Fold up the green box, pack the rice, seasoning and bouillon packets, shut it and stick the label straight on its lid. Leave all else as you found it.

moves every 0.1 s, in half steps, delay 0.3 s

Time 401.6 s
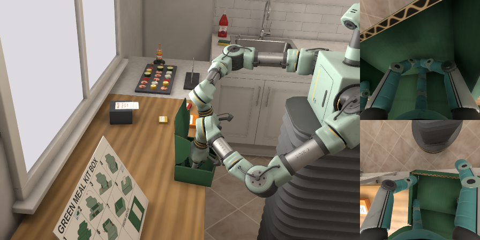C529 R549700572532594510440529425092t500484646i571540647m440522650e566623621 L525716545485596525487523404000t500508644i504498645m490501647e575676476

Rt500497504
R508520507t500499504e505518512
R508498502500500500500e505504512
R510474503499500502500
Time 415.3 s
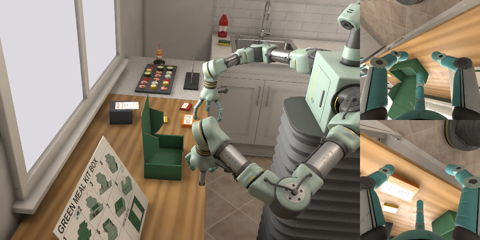C529 R546703638499600500492500400112t500436647i555532647m445532647e607631672 L529682494503591541492541409054t500535647i530482647m470483646e581652430

hold
R504496500
hold
hold
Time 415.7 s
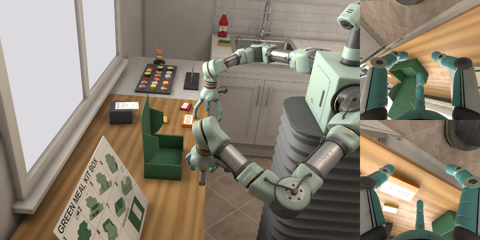C529 R546703638499600500492500400112t500436647i555532647m445532647e607631672 L530682494503591540492541409054t500535647i530482647m470483646e581652430

hold
B503498500
B512494500
L502498501 B525488500
B535482500
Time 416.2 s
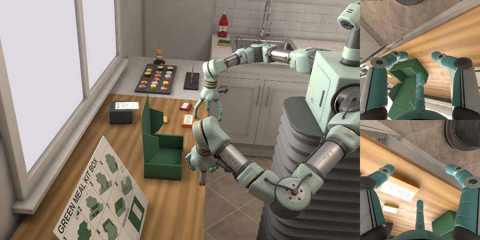C529 R546703638499600500492500400112t500436647i555532647m445532647e607631673 L530682494503591540492541409054t500535647i530482647m470483646e581652430

R490506506 B539480500
B536481500
B527486500
B514493500
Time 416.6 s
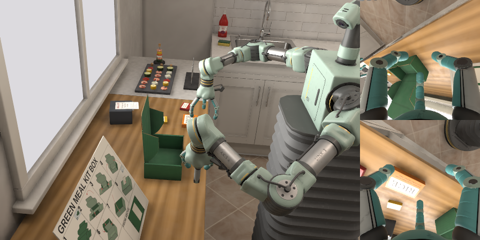C529 R539702642499600501492501400112t500436647i555532647m445532647e599632677 L523682498503591541492541409054t500535647i530482647m470483646e573652435

hold
hold
hold
hold
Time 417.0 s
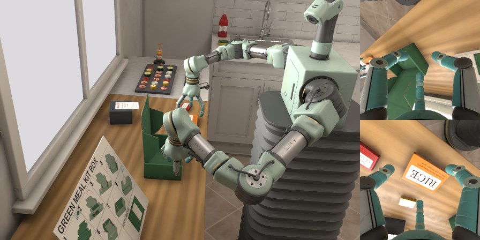C529 R525704651500600500492500400112t500436647i555532647m445532647e589631685 L509683507504592540492540409054t500535647i530482647m470483646e563652441

hold
hold
hold
hold
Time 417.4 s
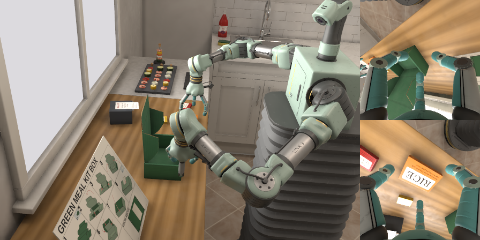C529 R529702649499600501492501400112t500436647i555532647m445532647e589631684 L513682504503591541492541409054t500535647i530482647m470483646e563652441

hold
hold
hold
R493538500t500506500i498499500m502499500
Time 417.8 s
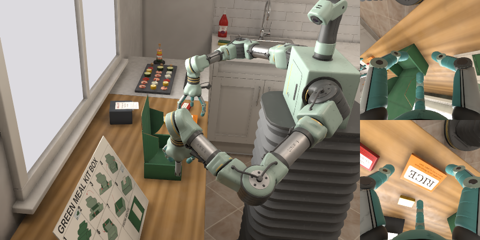C529 R527703650500600500492500400112t500436647i555532647m445532647e588631684 L511682506503591540492540409054t500535647i530482647m470483646e562652441

R487574502499502497500t500514500i491495500m509495500
R492586502i490494500m510494500
R496564500i490494500m510494500
R503534499i490494500m510494500
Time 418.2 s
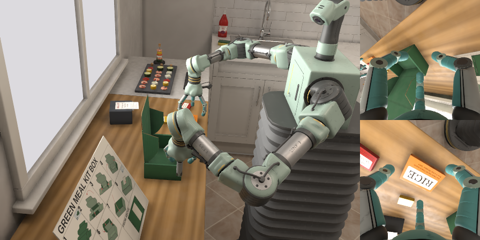C529 R527703650499600500492500400111t500437647i555532647m445532647e588632684 L511682505503591540492541409054t500535647i530482647m470483646e563652441

Rt500502500i490494500m510495500 L505496499
Rt500492500i499500500m501500500
Rt500498500i494498500m507498500
Rt500503499i488494498m513494498
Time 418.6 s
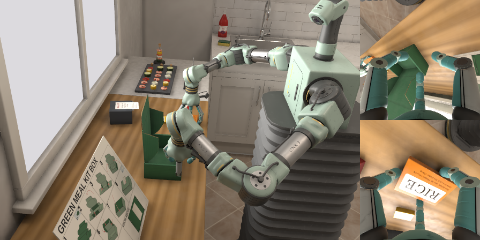C529 R526717650501600500491500400086t500450647i545525647m456525647e586638681 L511682505503591540492541409054t500535647i530482647m470483646e563652441

Rt500509500i485492498m516492498
Rt500507500
Ri485494498
hold
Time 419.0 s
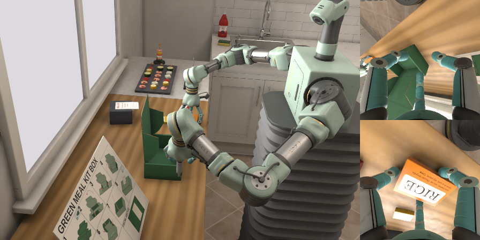C529 R526717650500600500491500400085t500447647i543524647m457524647e586639681 L511682505503591540492541409054t500535647i530482647m470483646e563652441

R503498502
R503484502
R502468497
R496446467i485495498
R489434431499498502500m515495498
R485432403
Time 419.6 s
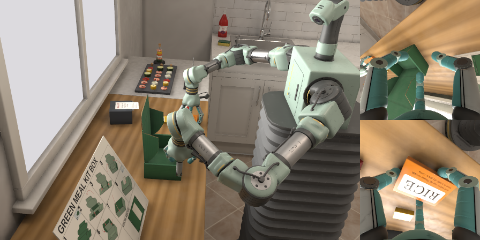C529 R526716650500600500491500400083t500449647i543522646m457522646e586639681 L511682505503591540492541409054t500535647i530482647m470483646e563652441

R482438392
R480450387500498500500
R482462385
R481468382500496500500
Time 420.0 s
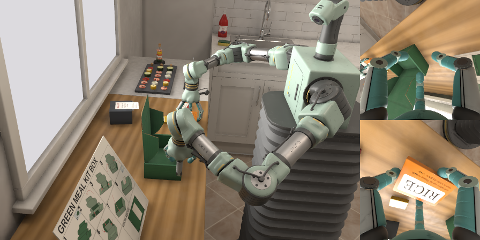C529 R524707641500600500492500400083t500449647i543522646m457522647e582635679 L511682506503591540492540409054t500535647i530482647m470483646e563652441

R481470382
R482472380500496500500
R485476380
R486484378
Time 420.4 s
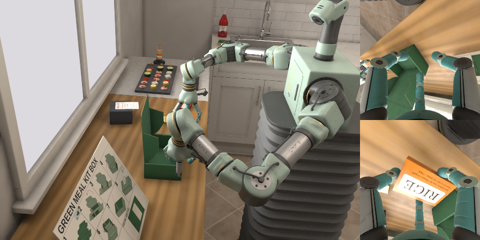C529 R520700621500600500493500400083t500449647i543522646m457522647e571632670 L511682505503591540492541409054t500535647i530482647m470483646e563652441

R487492379
R487496379
R486496381
R472496386
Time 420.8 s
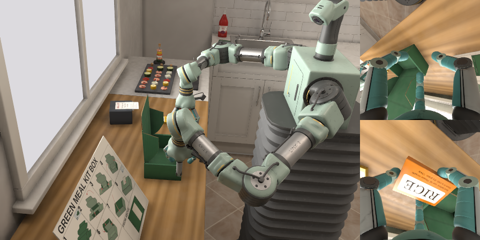C529 R516696600500600500495500400083t500449647i543522646m457522647e559629656 L511682505503591540492541409054t500535647i530482647m470483646e563652441

R453496394
R437496401m515496498
R435496409
R456496437
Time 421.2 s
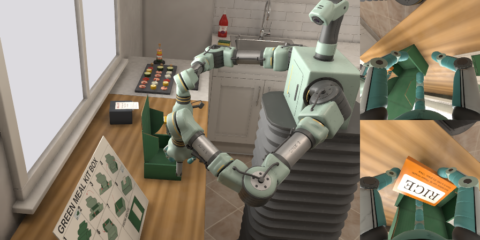C529 R513696579500600500495500400083t500449647i543522646m457522647e550629639 L511682505503591540492541409054t500535647i530482647m470483646e563652441

R479496469i485496498
hold
hold
hold
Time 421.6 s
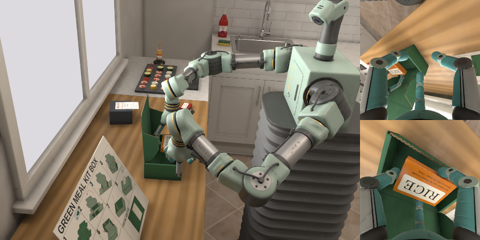C529 R502696563501600500495500400083t500449647i543522646m457523647e544630619 L511682505503591541492541409054t500535647i530482647m470483646e563652441

hold
hold
R502496501
R502496504
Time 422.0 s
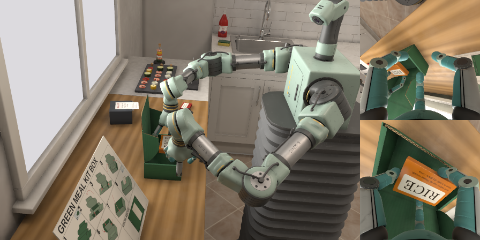C529 R501696562500600500495500400083t500449647i543522646m457523647e544630618 L511682505503591540492541409054t500535647i530482647m470483646e563652441

Rm516495498
hold
hold
hold
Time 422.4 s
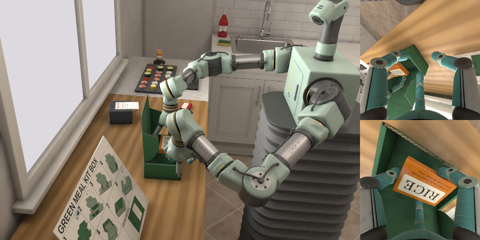C529 R501696562500600500495500400083t500449647i543522646m457523647e544630618 L511682505503591541492541409054t500535647i530482647m470483646e563652441

R489528498
R477558496
R478588494m516496498
R488592497
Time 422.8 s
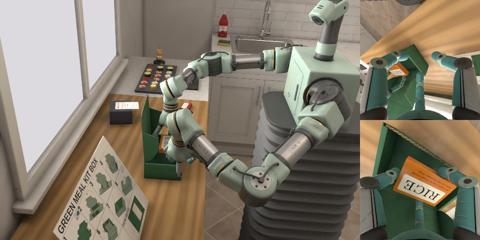C529 R501696562500600500495500400083t500449647i543522646m457523647e544630618 L511682505503591541492541409054t500535647i530482647m470483646e563652441

R499574502
R502548504i484496498
R503520502
R503506502
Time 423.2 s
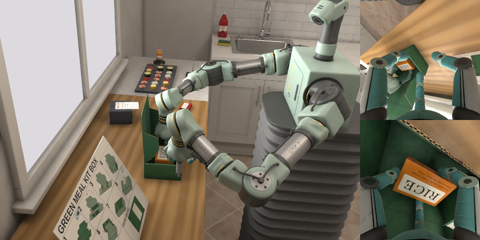C529 R497711561501600500495500400083t500449647i543522646m458523647e545638612 L511682505503591541492541409054t500535647i530482647m470483646e563652441

Rt500505499
R503496502
hold
hold
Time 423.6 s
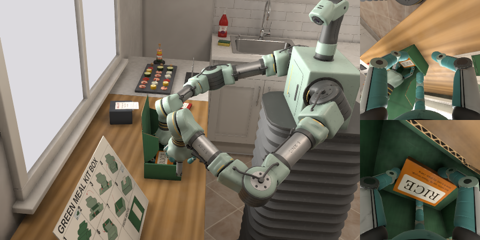C529 R497716562500600500495500400083t500449647i543523646m457523647e546643611 L511682505503591541492541409054t500535647i530482647m470483646e563652441

hold
hold
R505494503
Ri484496498
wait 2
R503498502t500503500i488497499m512496499
Rt500501500i496499500m504499500
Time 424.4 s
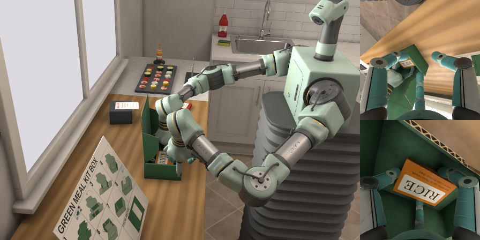C529 R497716562500600500495500400083t500449646i543523646m457523647e546642611 L511682505503591541492541409054t500535647i530482647m470483646e563652441

R503496502t500499500i501500500m499500500
Rt500498500i502501500m498501500
Rt500497500i503502500m498502500
Rt500496500i503502500m497502500
Rt500498500
Rt500499500i502502500m498502500
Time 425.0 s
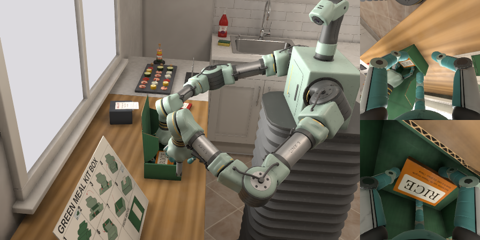C529 R497716562500600500495500400087t500448647i545524647m455524647e546643611 L511682505503591541492541409054t500535647i530482647m470483646e563652441

Ri501502500m499502500
hold
R503496502
R503494502i500501500
R503484502
R503446502
R510406503
R532390512
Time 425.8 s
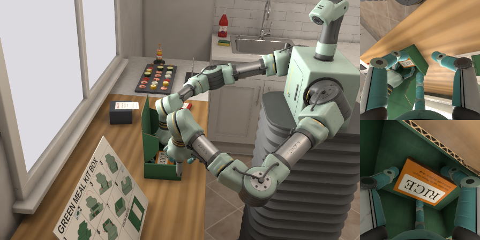C529 R497715562500600500495500400093t500445647i547527647m453527647e546642611 L511682505503591541492541409054t500535647i530482647m470483646e563652441

R558404527
R574440560
R575472590
R564494616501502498500
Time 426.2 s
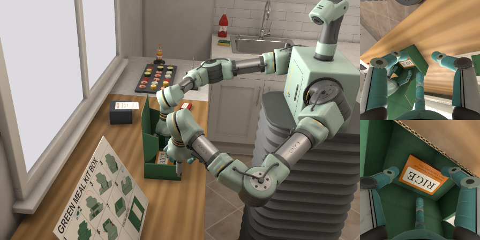C529 R498703562500600500495500400094t500445647i547527647m453527647e545635615 L511682505503591541492541409054t500535647i530482647m470483646e563652441

R552500625499504497500
R537500631499506497500
R528498634499508497500
R520500637500508500500
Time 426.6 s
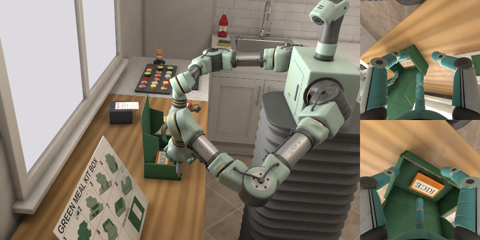C529 R510696575499600500495500400094t500445647i547527647m453527647e548630635 L511682505503591541492541409054t500535647i530482647m470483646e563652441

R517500637500508500500
R514504635500508500500
R511506636501508498500
R508510637501508498500
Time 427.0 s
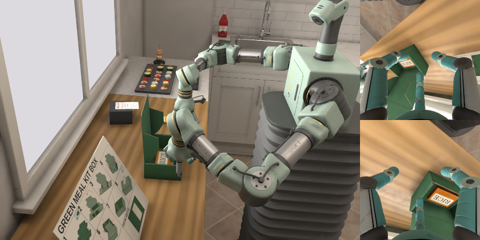C529 R516696597500600500490500400094t500445647i547527647m453527647e557629654 L511682505503591541492541409054t500535647i530482647m470483646e563652441

R508510637502508501500
R509510635502510501500
R509510635502508501500
R507508634500508500500
